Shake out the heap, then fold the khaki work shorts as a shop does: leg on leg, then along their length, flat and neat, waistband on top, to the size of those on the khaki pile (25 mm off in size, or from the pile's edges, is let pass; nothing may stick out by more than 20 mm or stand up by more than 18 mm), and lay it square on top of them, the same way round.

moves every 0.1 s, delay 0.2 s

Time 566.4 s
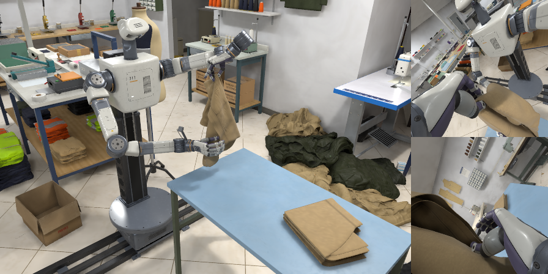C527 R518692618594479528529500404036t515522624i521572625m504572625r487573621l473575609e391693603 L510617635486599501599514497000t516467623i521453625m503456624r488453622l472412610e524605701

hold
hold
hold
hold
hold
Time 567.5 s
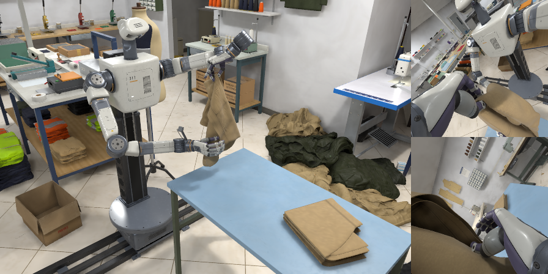C527 R518692618594479528528500404035t515522624i521572625m504572625r487573621l473575609e392693603 L510617635486599501599514497000t516467623i521453625m503456624r488453622l472412610e524605701

R505500502501506499500t500501500i500499500m500499500r500493500l500493500
R505499502500507499500t500509498i500495499m500498499r500493500l500492500
R506499502500508499500t500502500i500498500m500498500r500499500l500498500
R506499502500508499500t500507498i500496499m500498499r500497500l500496500
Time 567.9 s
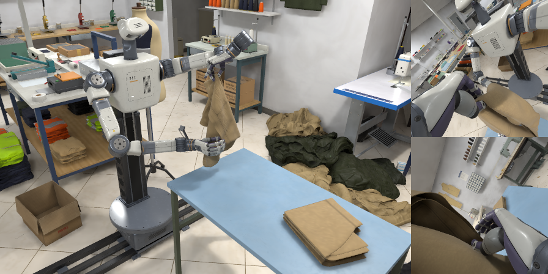C527 R519692618595478523523501403024t515527624i521566625m504566625r487567621l473570609e394694606 L510617635486599501599514497000t516467623i521453625m503456624r488453622l472412610e524605701

R506500502500507499500t501512496i499493498m500496499
R505500501500506499500t501511497m500496499r500496500l500496500
R504499501500504499500t501506499i500496499m500498500
R502499501500503499500t500499501i500500501r500498500l500498500
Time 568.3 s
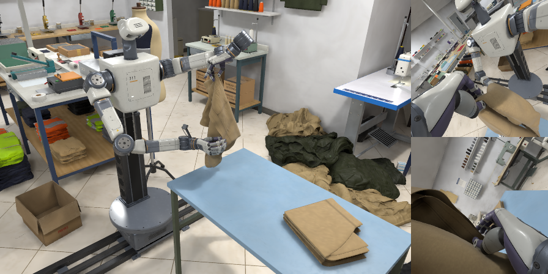C527 R522692618596477512512500401012t516535622i521561624m504564624r487561622l473563610e398695612 L510617635486599501599514497000t516467623i521453625m503456624r488453622l472412610e524605701

R501499501500502499500t499496502i500501501r500498500
R500500500t499495502m500500501r500498500l500498500
Rm500499501r500498500l500498500
Rt500497501r500498500l500498500
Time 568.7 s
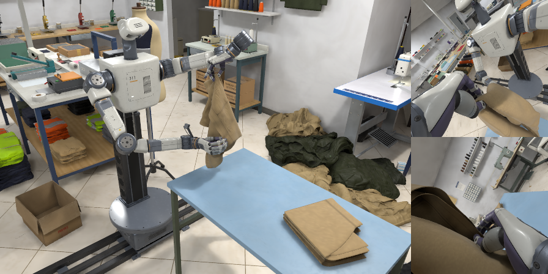C527 R523692618597476508508500400006t516539622i521558624m504562624r487559622l473560610e400696614 L510617635486599501599514497000t516467623i521453625m503456624r488453622l472412610e524605701

R500500500r500498500l500498500
Rt500498501i500501501
hold
hold
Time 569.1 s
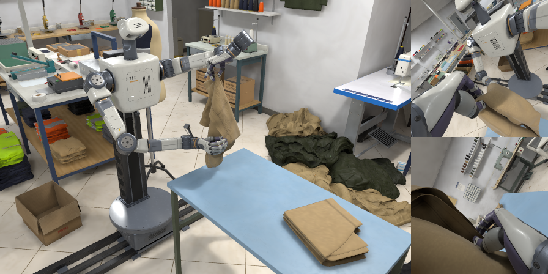C527 R523692618597475507508500400010t515535624i520559624m504561625r487556622l472558610e400696614 L510617635486599501599514497000t516467623i521453625m503456624r488453622l472412610e524605701

Ri500499500m500499500r500499500l500499500
hold
Rr500499500
Rm500499500r500499500l500499500
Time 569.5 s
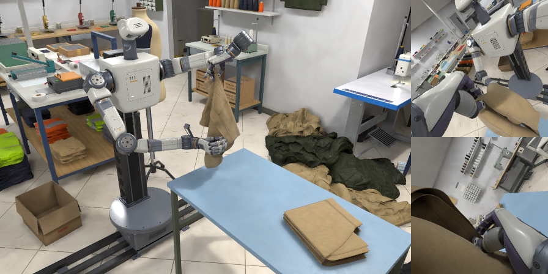C527 R523692618597475507508500400011t515534624i520559625m504561625r487555622l472557610e400696614 L510617635486599501599514497000t516467623i521453625m503456624r488453622l472412610e524605701

hold
hold
hold
hold
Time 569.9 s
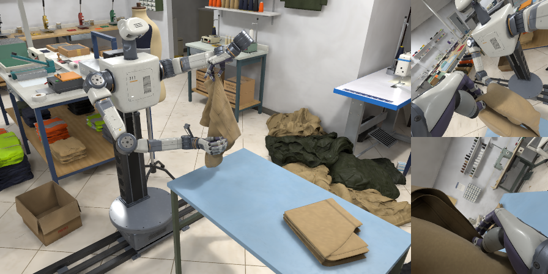C527 R523692618597475507508500400010t515534624i520559625m504559625r487554622l472556610e400696614 L510617635486599501599514497000t516467623i521453625m503456624r488453622l472412610e524605701

hold
hold
hold
hold
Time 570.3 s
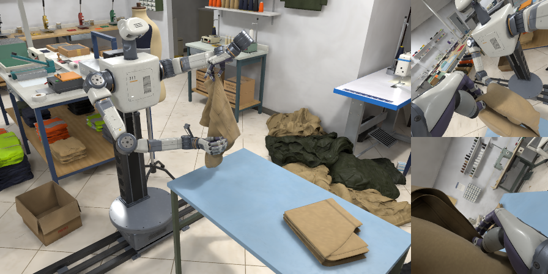C527 R523692618597475507508500400010t515534624i520559625m504559625r487554622l472556610e400696614 L510617635486599501599514497000t516467623i521453625m503456624r488453622l472412610e524605701

hold
hold
hold
hold
hold
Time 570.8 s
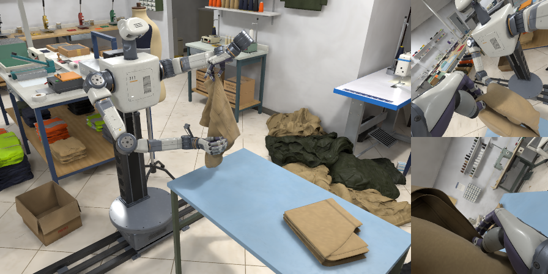C527 R523692618597475507508500400010t515534624i520559625m504559625r487554622l472556610e400696614 L510617635486599501599514497000t516467623i521453625m503456624r488453622l472412610e524605701

hold
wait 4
R500500500500499500500
R501500499500497500500t500498500i501502500m500502500r500503500l500503500
R501499499500495500500t500494500i501506500m500506500r500509500l500506500
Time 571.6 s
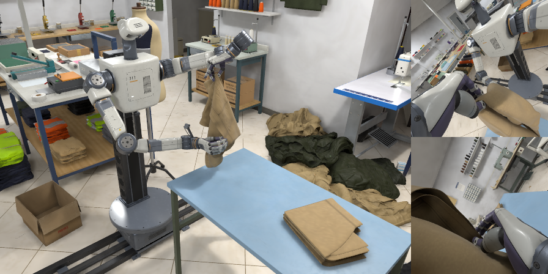C527 R523692618597475507508500400010t515534624i520559625m504559625r487554622l472556610e400696614 L510617635486599501599514497000t516467623i521453625m503456624r488453622l472412610e524605701

R501499498500493500500t500492500i500509500m500509500r500510500l500510500
R501499498500491500500r500509500
R502500498500489500500r500508500l501508500
R503500498500488501500l500506500
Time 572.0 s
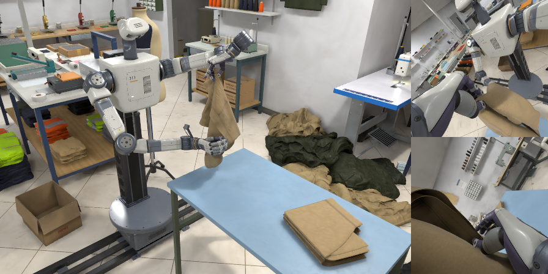C527 R524692618596475512512500401017t515531624i521562625m504563625r487559622l472560610e400695612 L510617635486599501599514497000t516467623i521453625m503456624r488453622l472412610e524605701

R503500498500488501500
R503499498500489500500
R502499498500489500500
R502499498500490500500
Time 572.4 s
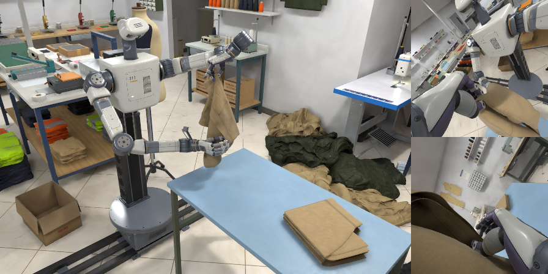C527 R525692618593476527528500404028t515526624i521568625m504568625r487569622l473570610e398692606 L510617635486599501599514497000t516467623i521453625m503456624r488453622l472412610e524605701

R502500498500491500500
R502500499500493500500
R501500499500495500500
hold
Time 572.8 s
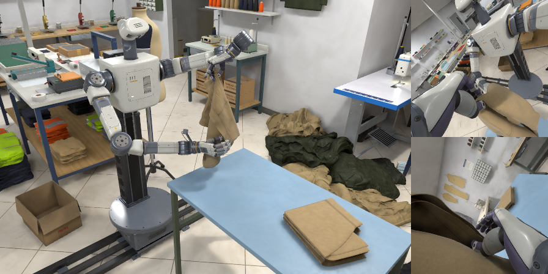C527 R525691618589476538539500408028t515526624i521568625m504568625r487569622l472571610e397689602 L510617635486599501599514497000t516467623i521453625m503456624r488453622l472412610e524605701

hold
hold
hold
hold
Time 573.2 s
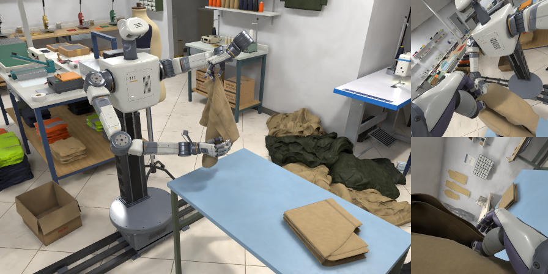C527 R526691618587476543544501410028t515526624i521568625m504568625r487569622l472571610e397687600 L510617635486599501599514497000t516467623i521453625m503456624r488453622l472412610e524605701

hold
hold
hold
hold
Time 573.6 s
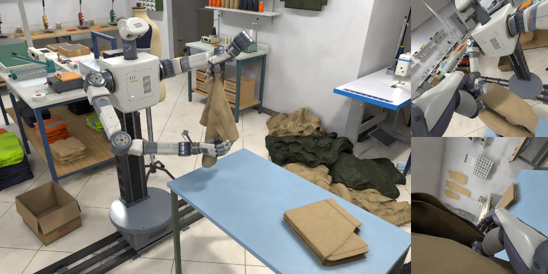C527 R526691618587476543544500410028t515526624i521568625m504568625r487569622l472571610e397687600 L510617635486599501599514497000t516467623i521453625m503456624r488453622l472412610e524605701

hold
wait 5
Rt500506500i500496500m500495500r500495500l500495500
hold
Ri500496500m500495500r500495500l500495500
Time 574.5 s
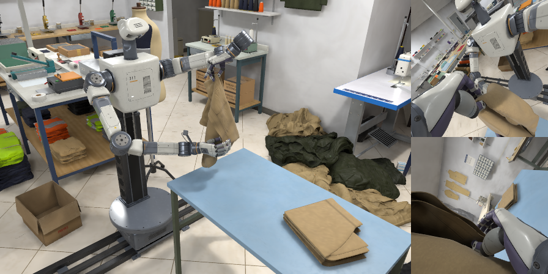C527 R526691618587476543544501410028t515526624i521568625m504568625r487569622l472571610e397687600 L510617635486599501599514497000t516467623i521453625m503456624r488453622l472412610e524605701

Rt500504500i500495500m500495500r500495500l500494500
Rt500504500m500495500r500495500l500494500
Rt500504500i500495500m500495500r500495500l500494500
Rt500504500i500495500m500495500r500495500l500494500
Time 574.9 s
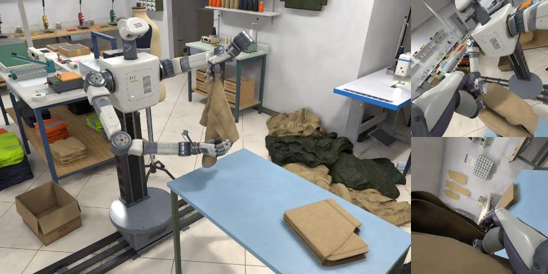C527 R526691618587476543544501410016t515532624i521563625m504562625r487563622l472564610e397687600 L510617635486599501599514497000t516467623i521453625m503456624r488453622l472412610e524605701

Rt500504500i500495500m500495500r500495500l500494500
Rt500504500i500495500m500495500r500495500l500494499
Rt500505500i500495500m500495500r500495500l500494499
Rt500505500i500495500m500495500r500495500l500494500
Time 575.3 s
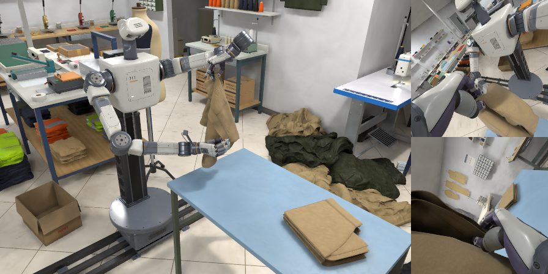C527 R526691618587476543544501410007t515536624i521558625m504557625r487558622l472558610e397687600 L510617635486599501599514497000t516467623i521453625m503456624r488453622l472412610e524605701

Rt500506500i500494500m500494500r500495500
Rt500508499i500493498m500494499r500495500
Rt500511497m500496498
Rt502526490i499487495m501492496
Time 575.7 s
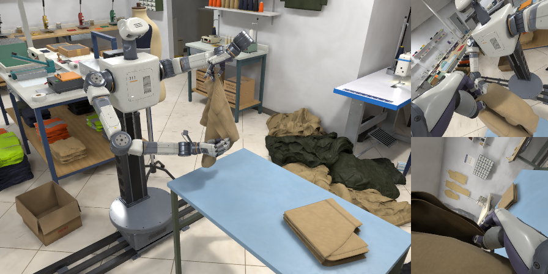C527 R526691618587476543544500410000t515537626i521554627m504552627r487551622l472550610e397687600 L510617635486599501599514497000t516467623i521453625m503456624r488453622l472412610e524605701

Rt504539482i498481491m501489494
Rt504542479i497478490m502488494
Rm502490494
hold
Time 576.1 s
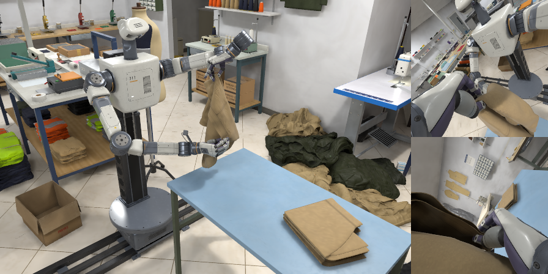C527 R526691618587476543544501410000t516538626i522552626m503549626r487547622l472549610e397687600 L510617635486599501599514497000t516467623i521453625m503456624r488453622l472412610e524605701

Rt504541479
hold
hold
hold
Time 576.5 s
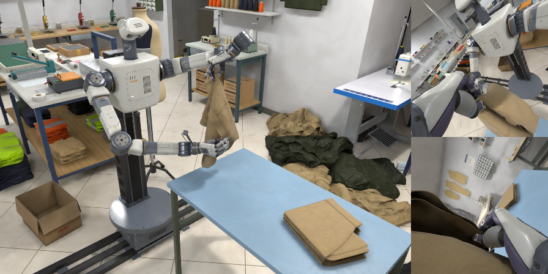C527 R526691618587476543544501410000t516539626i522552626m504548625r487547622l472549610e397687600 L510617635486599501599514497000t516467623i521453625m503456624r488453622l472412610e524605701

hold
hold
hold
hold
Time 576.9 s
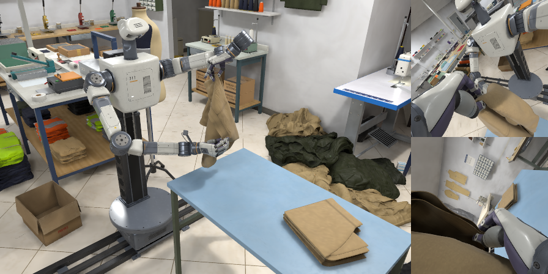C527 R526691618587476543544501410000t516539626i522553626m504548625r487547622l472549610e397687600 L510617635486599501599514497000t516467623i521453625m503456624r488453622l472412610e524605701

hold
hold
hold
hold
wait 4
